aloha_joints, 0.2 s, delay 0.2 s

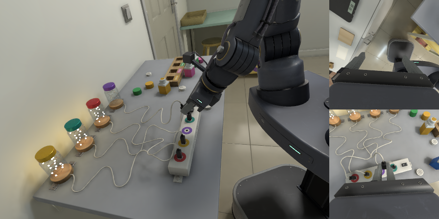R joints -68 38 -37 119 -53 46 114, 423 -117 947, 46 -46 -76, -66 -75 5, 12. L joints 7 -6 -1 104 -20 80 -5, 334 339 1073, 0 0 -100, 0 -100 0, 110. Torso joints 485. Base. Camera 542 347 1296, -9 -81 -58, -95 24 -19
[0.128, -0.099, -0.012, 1.811, -0.354, 1.392, -0.082, 1.00, -1.180, 0.656, -0.639, 2.085, -0.919, 0.799, 1.998, 0.11, 0.485, 0.000, 0.000, 0.000]

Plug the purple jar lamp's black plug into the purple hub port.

[0.128, -0.099, -0.012, 1.811, -0.353, 1.392, -0.082, 1.00, -1.312, 1.006, -0.698, 2.076, -1.023, 0.743, 2.416, 0.00, 0.485, 0.000, 0.000, 0.000]
